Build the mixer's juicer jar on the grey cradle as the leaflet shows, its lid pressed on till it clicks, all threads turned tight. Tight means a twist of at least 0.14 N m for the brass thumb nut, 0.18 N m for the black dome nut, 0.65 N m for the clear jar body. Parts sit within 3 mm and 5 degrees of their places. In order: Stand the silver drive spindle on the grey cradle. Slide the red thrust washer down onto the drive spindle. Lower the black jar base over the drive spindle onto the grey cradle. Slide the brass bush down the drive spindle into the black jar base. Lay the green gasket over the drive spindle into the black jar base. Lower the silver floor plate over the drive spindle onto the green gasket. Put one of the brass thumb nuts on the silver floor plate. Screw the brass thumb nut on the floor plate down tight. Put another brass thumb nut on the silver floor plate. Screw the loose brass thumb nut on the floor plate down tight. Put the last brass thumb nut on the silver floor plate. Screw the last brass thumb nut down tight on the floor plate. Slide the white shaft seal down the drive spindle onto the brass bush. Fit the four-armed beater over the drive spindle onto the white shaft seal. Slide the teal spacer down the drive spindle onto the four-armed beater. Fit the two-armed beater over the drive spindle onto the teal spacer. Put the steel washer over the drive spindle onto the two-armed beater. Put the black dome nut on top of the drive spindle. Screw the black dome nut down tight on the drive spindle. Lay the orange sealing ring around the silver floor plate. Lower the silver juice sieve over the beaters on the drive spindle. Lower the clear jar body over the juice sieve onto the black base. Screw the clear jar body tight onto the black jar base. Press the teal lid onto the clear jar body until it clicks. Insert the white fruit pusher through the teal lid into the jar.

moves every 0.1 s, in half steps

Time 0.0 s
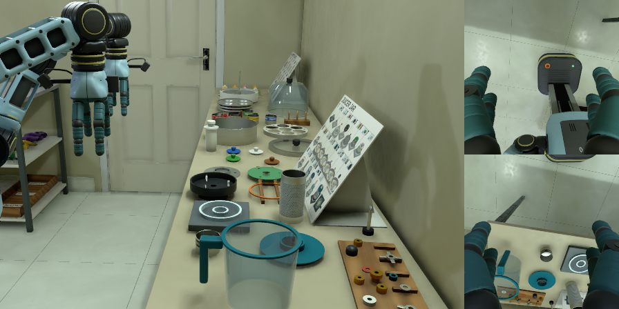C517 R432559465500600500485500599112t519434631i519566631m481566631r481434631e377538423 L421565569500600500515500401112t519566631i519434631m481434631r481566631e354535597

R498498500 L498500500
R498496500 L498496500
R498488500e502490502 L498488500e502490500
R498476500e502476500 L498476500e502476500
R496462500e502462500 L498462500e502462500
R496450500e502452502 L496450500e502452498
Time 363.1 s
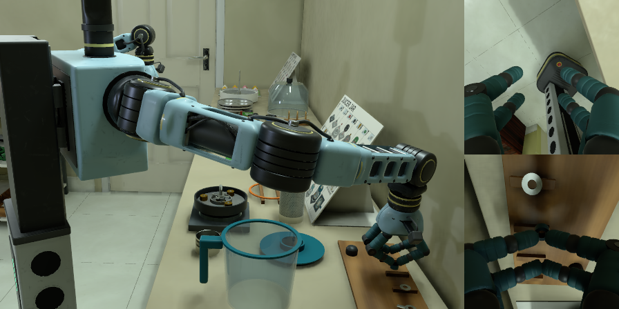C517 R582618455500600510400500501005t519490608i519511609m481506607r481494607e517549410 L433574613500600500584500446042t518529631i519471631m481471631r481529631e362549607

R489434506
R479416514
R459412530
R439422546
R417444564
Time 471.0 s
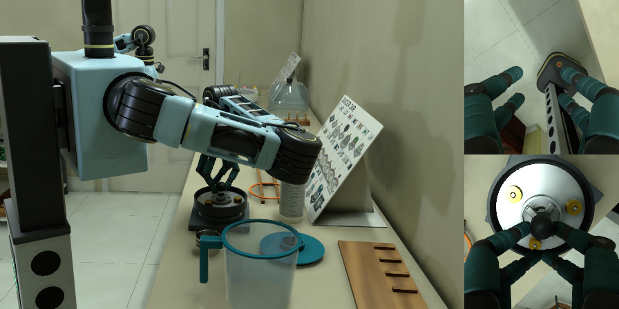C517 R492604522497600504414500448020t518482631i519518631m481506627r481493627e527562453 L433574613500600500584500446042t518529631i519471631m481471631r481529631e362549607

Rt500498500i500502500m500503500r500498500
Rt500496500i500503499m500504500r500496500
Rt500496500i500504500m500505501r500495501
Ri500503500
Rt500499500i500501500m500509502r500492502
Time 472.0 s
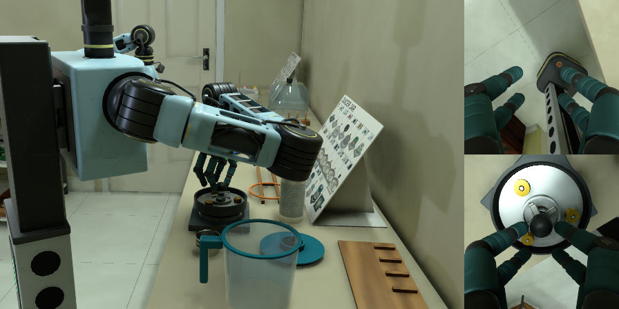C517 R490603521496600502442500418026t518479631i519521630m481520630r481480630e527560453 L432574613500600500584500446042t518529631i519471631m481471631r481529631e362549607

R490498479502372500500t500505500i500496500m500496500r500504500
R495498487500416500500t500503501i500497501m500497501r500503501
R498500491500460500500t500503499i500493498m500495499r500505499
Rt500513494i500479491m500481491r500519491
Rt500521490i500468482m500471483r500529483
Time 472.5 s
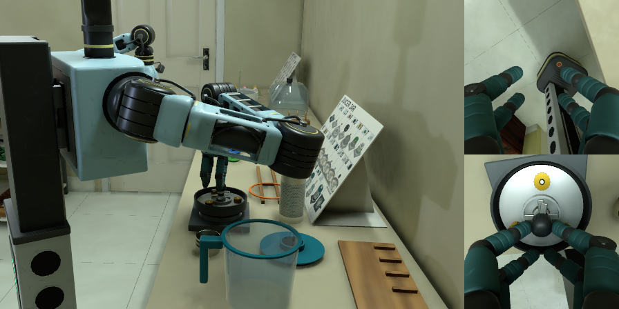C517 R489603519495600501486500401019t519483630i519518630m481506627r481493627e528559452 L432574613500600500584500446042t518529631i519471631m481471631r481529631e362549607

R498498498t500518492i500471485m500478487r500522487
R498502498500502500500t500519492i500470485m500482490r500518490
R500508498500506500500m500483491r500517491
R500514502500520500500i500471486
R501518504500544500500i500472486m500484491r500516491
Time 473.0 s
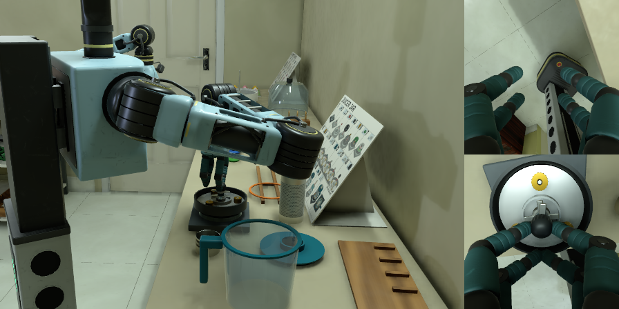C517 R489603520495600501480500402017t519483629i519517630m481505627r481495627e528559452 L432574613500600500584500446042t518529631i519471631m481471631r481529631e362549607

R503520507500566500500t500517493i500473487m500485491r500515491
R504518509500582500500t500516494i500474488m500486492r500515492
R506514509502588500500r500514492
R509510508502586500500
R509508506502582502500t501516494i500474488
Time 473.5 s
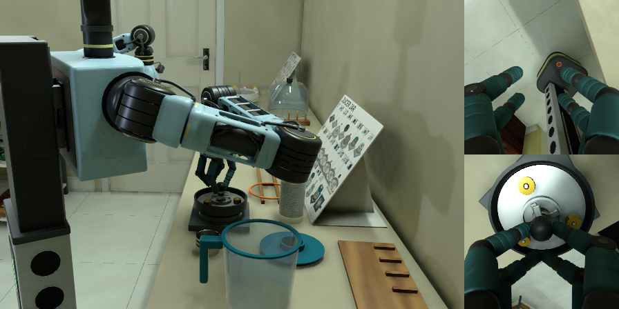C517 R491605522497600503432501426018t518483630i519517630m481505627r481494627e527561453 L432574613500600500584500446042t518529631i519471631m481471631r481529631e362549607

R507508504502576502500
R507508504502564502500e497504497
R506508501500552500500t501516494i500475488m500487493r500514493
R504508499500536500500
hold
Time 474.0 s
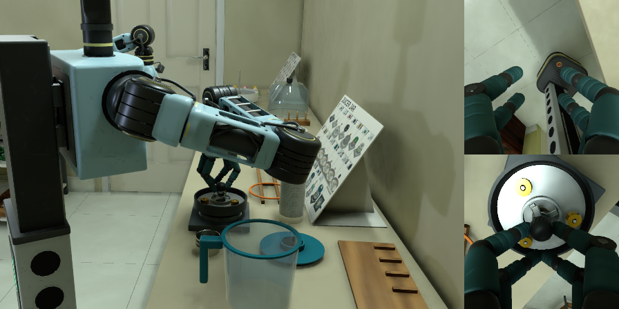C517 R492605523498600504411500455018t518483630i519517630m481505627r481494627e527562453 L432574613500600500584500446042t518529631i519471631m481471631r481529631e362549607

R500508498
R500508498502506502500
hold
hold
hold
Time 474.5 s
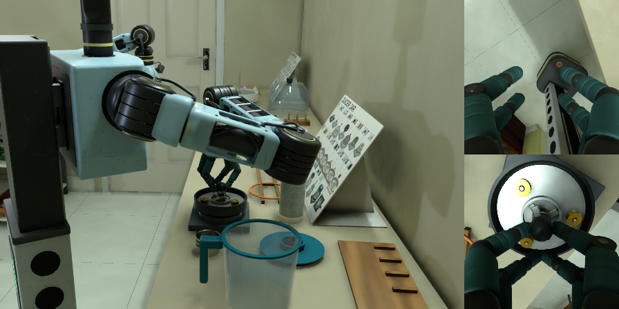C517 R492605523498600504409500459018t518483630i519517630m481505627r481494627e527562453 L432574613500600500584500446042t518529631i519471631m481471631r481529631e362549607

Rt500515495i499475489m500487493r500513493
hold
hold
Ri499476489m500488493r500512493
Rt501515495i499476490
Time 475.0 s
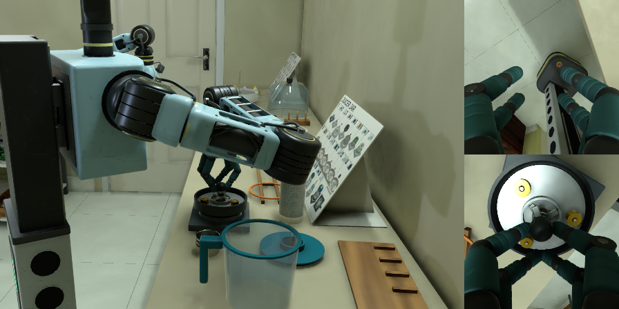C517 R492605523498600504409500459018t518483630i519517630m481505627r481494627e527562453 L432574613500600500584500446042t518529631i519471631m481471631r481529631e362549607

Ri499476490m500488494
Ri499476490
hold
Rt501514495i499476490r500512494
Ri499476490
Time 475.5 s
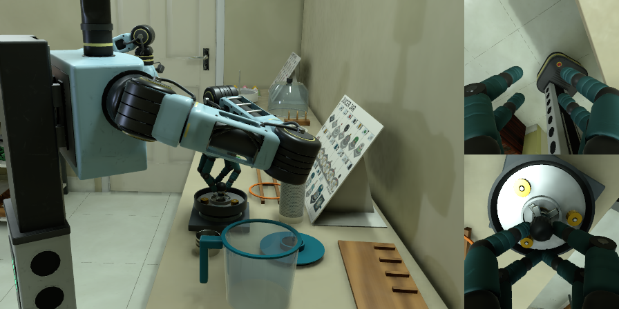C517 R492605523498600504409500459018t518483630i519517630m481506627r481494627e527562453 L432574613500600500584500446042t518529631i519471631m481471631r481529631e362549607

Ri499476490
R499508496i499476490
Ri499476490
Ri499477490
Rt500514495i499477490
R499506496502496500500i499477490
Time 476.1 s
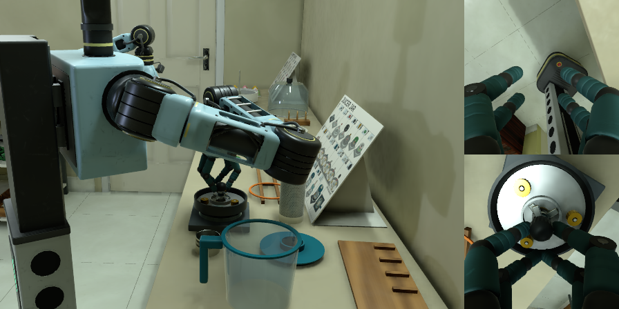C517 R492605523498600504409500459018t519483630i519517630m481505627r481494627e527562453 L432574613500600500584500446042t518529631i519471631m481471631r481529631e362549607

R495498495502474500500i499477490
R491490492500448500500i499477490
R490490490500428500500i499477490
R490492490500420500500i499477490
R490494488502416500500i499477490m500489494r500511494
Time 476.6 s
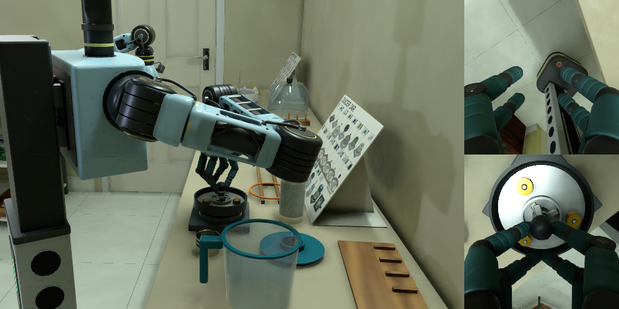C517 R491604522497600503428500431018t519483630i519517630m481505627r481494627e527561453 L433574613500600500584500446042t518529631i519471631m481471631r481529631e362549607

R490494488500420500500i499477490
R494496491500442500500i499477490
Rt500510497i499483493m500492496r500508496
Rt500503499i500494498m500497499r500503499
R499496496500496500500t500499500i500501500m500501500r500499500
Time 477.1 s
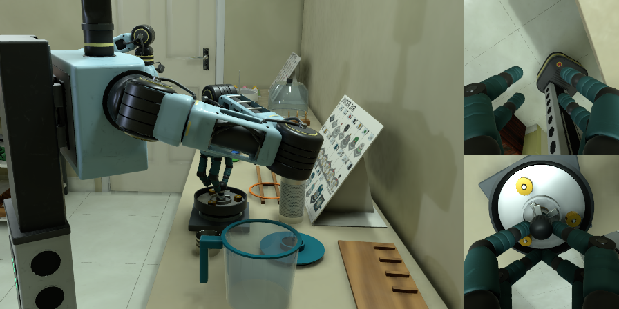C517 R490604521495600502458500409019t519482630i519518631m481506627r481494627e527560452 L432574613500600500584500446042t518529631i519471631m481471631r481529631e362549606

Rt500497500i500503500m500503500r500497500
Rt500496500i500504500m500504500r500496500
hold
Rt500499500i500501500m500506501r500494501
Ri500501500m500509502r500491502
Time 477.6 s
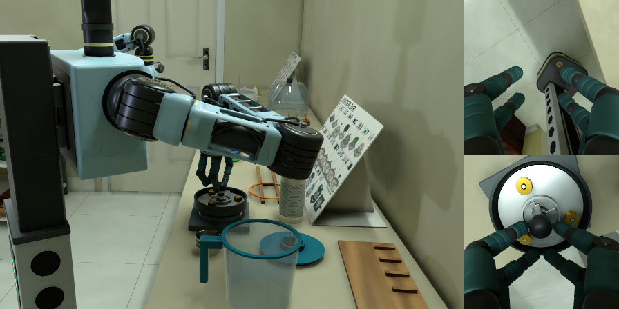C517 R490603520495600502458500409028t519478631i519522631m481511628r481489628e527559452 L432574613500600500584500446042t518529631i519471631m481471631r481529631e362549606

Rm500510502r500490502
R498498498t500499500i500501500m500509502r500491502
R498494498m500506502r500494502
hold
Rm500502501r500498501
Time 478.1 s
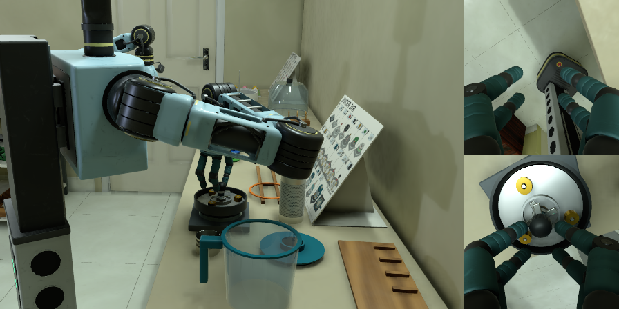C517 R490603520495600502458500409029t519477631i519523631m481522631r481478631e528559452 L432574613500600500584500446042t518529631i519471631m481471631r481529631e362549606

hold
hold
R500482498m500501500
R500466498
R498456498
R498458498
